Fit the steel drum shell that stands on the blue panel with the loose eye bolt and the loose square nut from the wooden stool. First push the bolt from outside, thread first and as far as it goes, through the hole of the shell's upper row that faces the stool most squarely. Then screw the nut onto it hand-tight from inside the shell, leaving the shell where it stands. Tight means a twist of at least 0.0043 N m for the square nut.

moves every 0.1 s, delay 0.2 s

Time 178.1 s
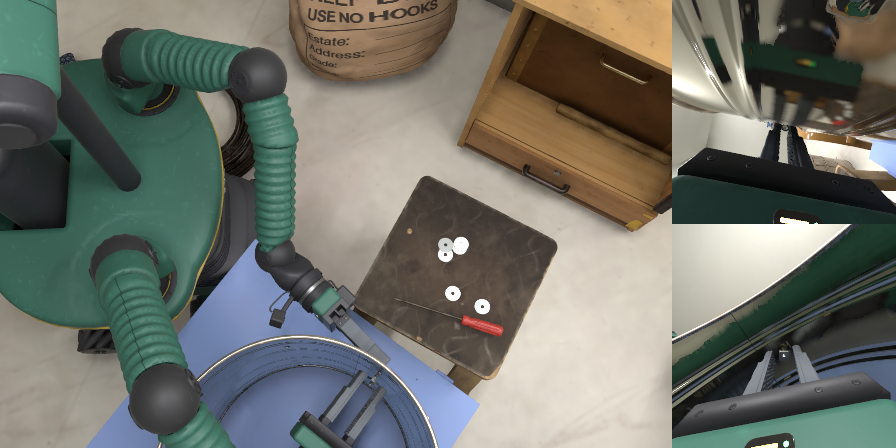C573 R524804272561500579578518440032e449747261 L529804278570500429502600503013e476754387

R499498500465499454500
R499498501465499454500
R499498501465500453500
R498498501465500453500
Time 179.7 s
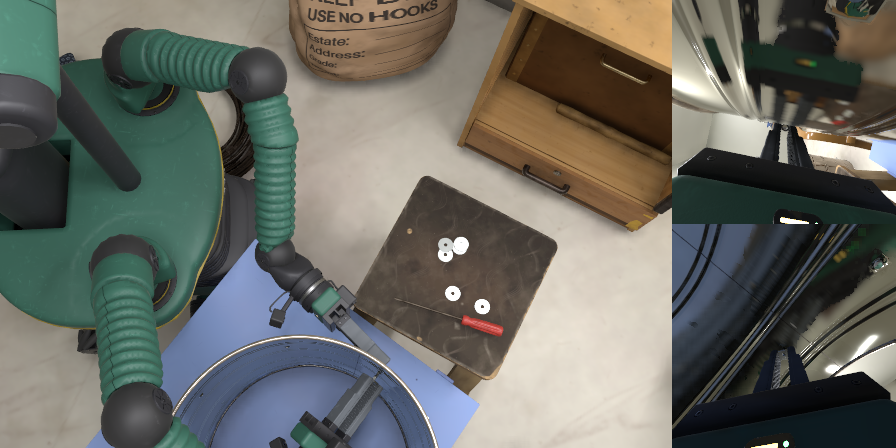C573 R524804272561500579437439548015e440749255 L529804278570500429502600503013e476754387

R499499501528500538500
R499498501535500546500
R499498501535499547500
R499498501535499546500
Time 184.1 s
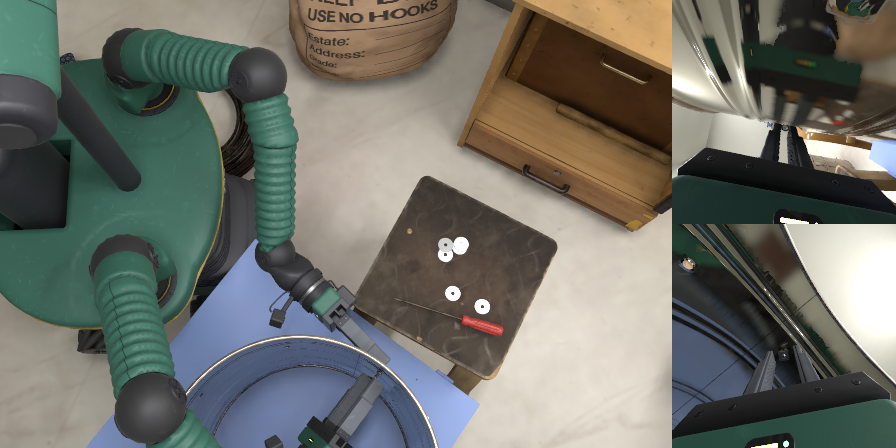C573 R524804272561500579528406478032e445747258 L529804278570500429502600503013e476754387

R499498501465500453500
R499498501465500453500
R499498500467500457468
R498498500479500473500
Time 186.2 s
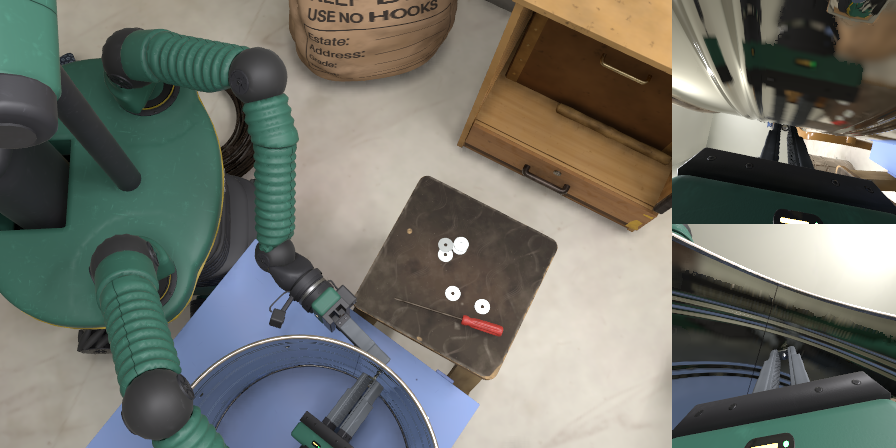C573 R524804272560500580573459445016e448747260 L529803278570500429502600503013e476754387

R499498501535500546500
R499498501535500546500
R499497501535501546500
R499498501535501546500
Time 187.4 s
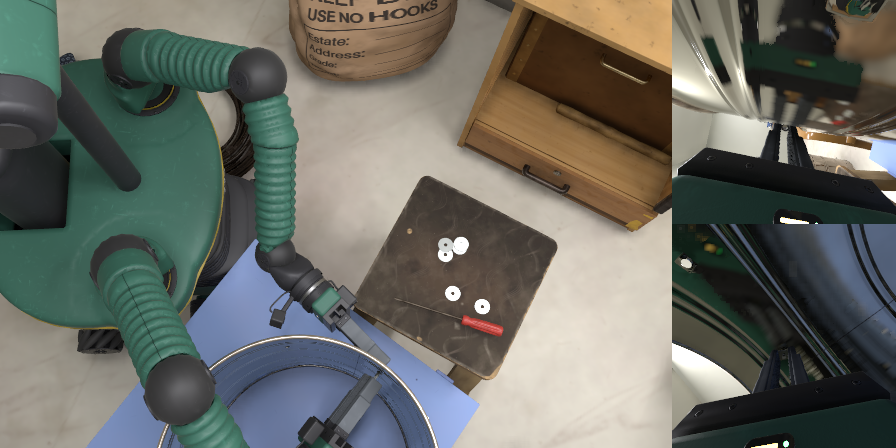C573 R524804272561500579459585532021e455746264 L529804278570500429502600503013e476754387

R499498501497500497500
R499498501485500481500
R499498500473500463500
R499499500466500455500
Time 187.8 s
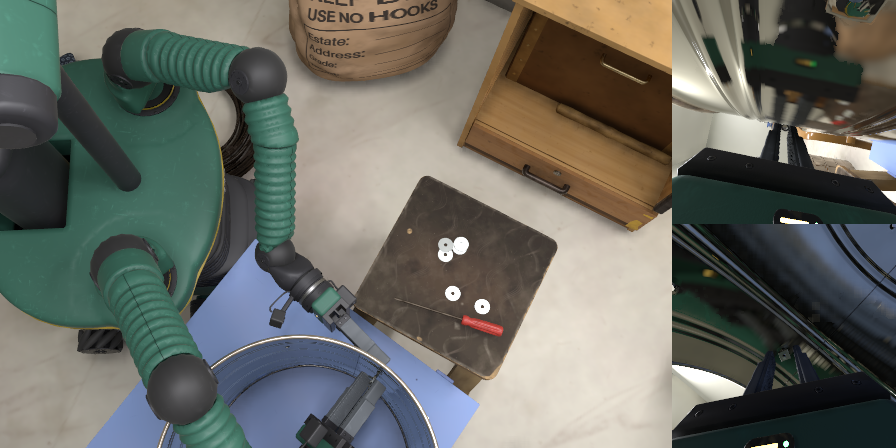C573 R524804272561500580452580536032e455747265 L529804278570500429502600503013e476754387

R498499500465501454500
R499498501465500453500
R499498501465500453500
R499498501465500454500
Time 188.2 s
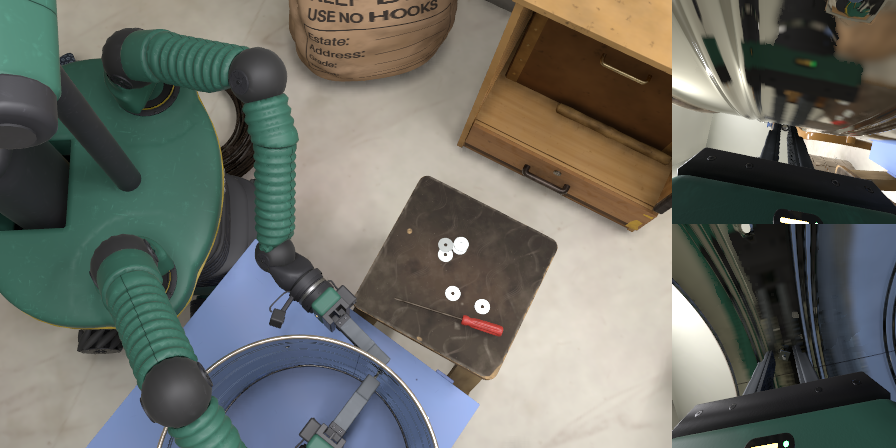C573 R524804272561500579508599494032e453747263 L529804278570500429502600503013e476754387

R499498501465500454500
R499498500465500454500
R499498500465500453500
R498498500465500453500
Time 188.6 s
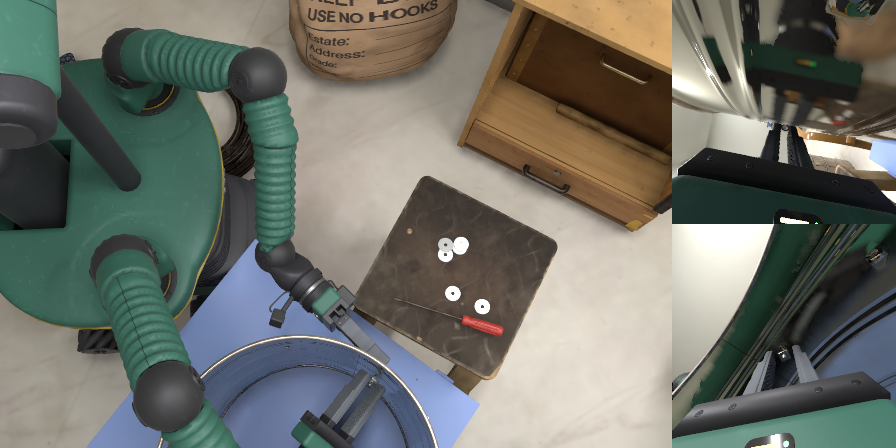C573 R524804272561500579565557450032e451746262 L529804278570500429502600503013e476754387

R499499501465499454500
R499499501465500454500
R499498501465500454500
R499498501465500454500
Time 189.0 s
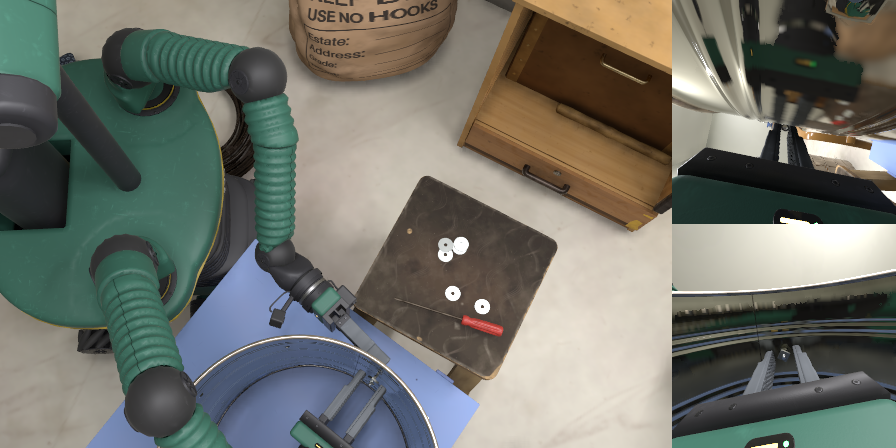C573 R524804272561500579577475441032e448747260 L529804278570500429502600503013e476754387

R499498501465499453500e498503497
R499498500465499453500
R499498501465500454500
R499498500465500454500
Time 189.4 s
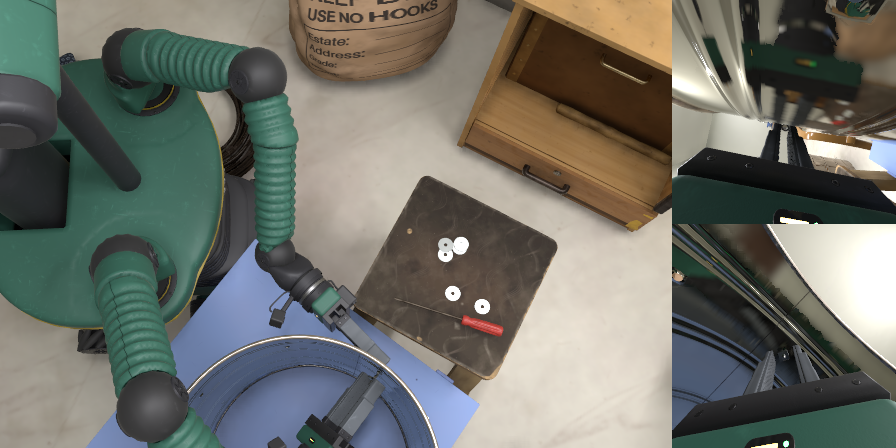C573 R524804272561500579535411473032e446747259 L529804278570500429502600503013e476754387

R499498500465500454500
R499499501465500454500
R499498501467500457468
R499498501479500472500
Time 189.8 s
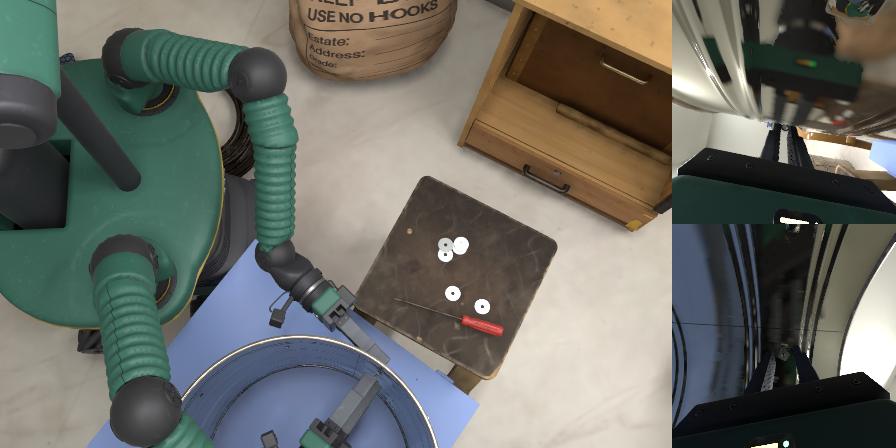C573 R524804272561500579470408523032e443748257 L529804278570500429502600503013e476754387

hold
hold
hold
hold
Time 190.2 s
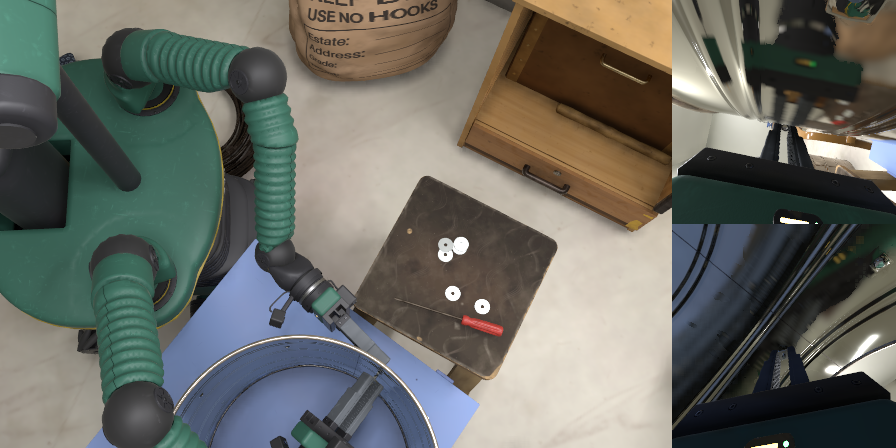C573 R524804272561500579437439548015e441749255 L529804278570500429502600503013e476754387

R499498500514500519500
R499498500528500538500
R499498501534500545500
R499498501535500546500
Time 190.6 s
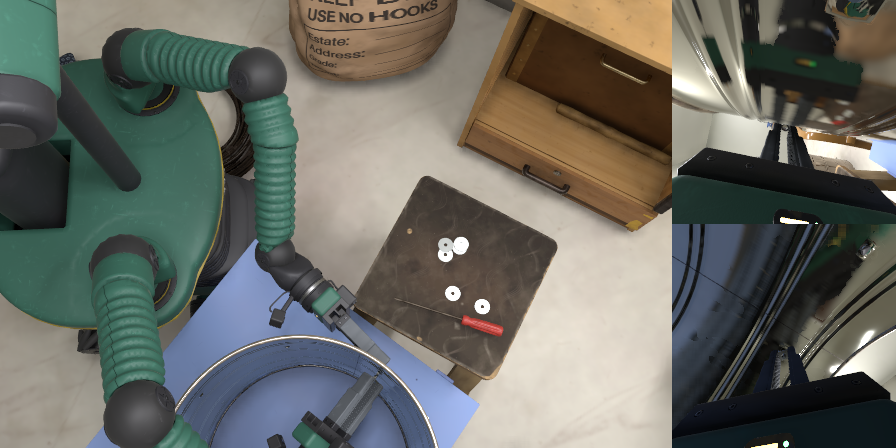C573 R524804272561500579450422538015e441749256 L529804278570500429502600503013e476754387

R498498501535500546500
R498498501535500546500
R498498501535500546500
R499498501535500546500
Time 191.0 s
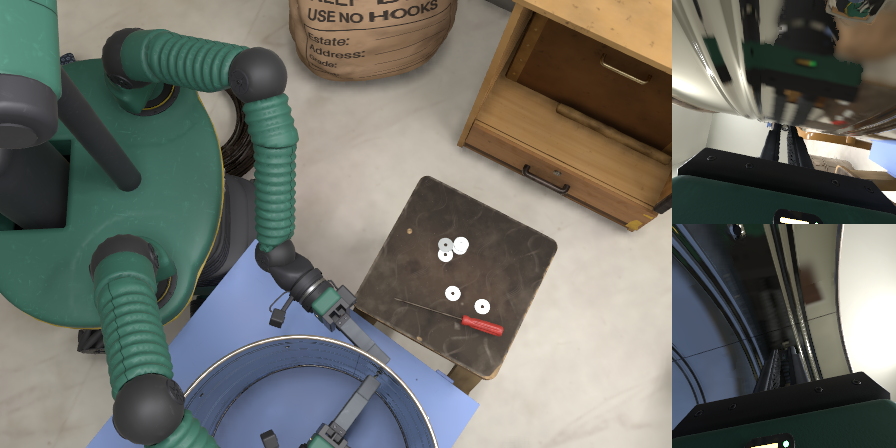C573 R524804272561500579514402490015e444747258 L529804278570500429502600503013e476754387

R499497501535500546500
R499497500535500546500
R499497500535500546500
R499498500535500546500
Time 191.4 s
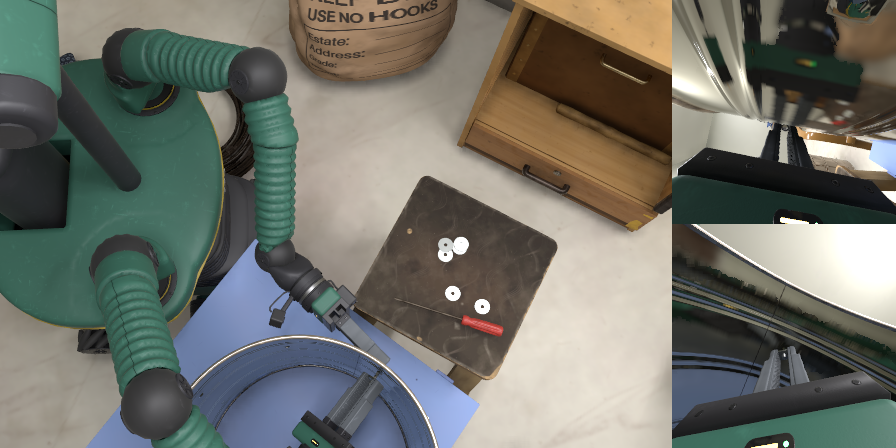C573 R524804272561500579568449448015e447747260 L529804278570500429502600502013e476754387

R499498501535500546500
R499498500535501546500
R499498500535501546500
R499498500535500546500
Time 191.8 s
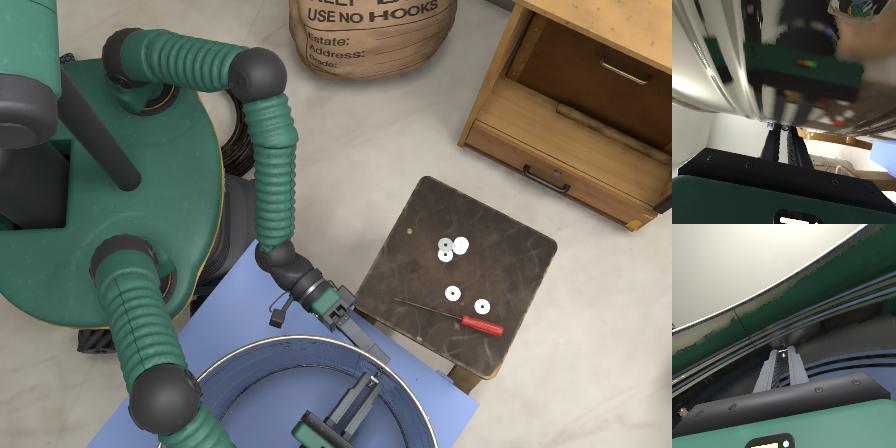C573 R524804272560500580575532442015e450747261 L529803278570500429502600503013e476754387

R499498500535500546500
R499498500535501546500
R499498500535501546500
R499498500535500546500
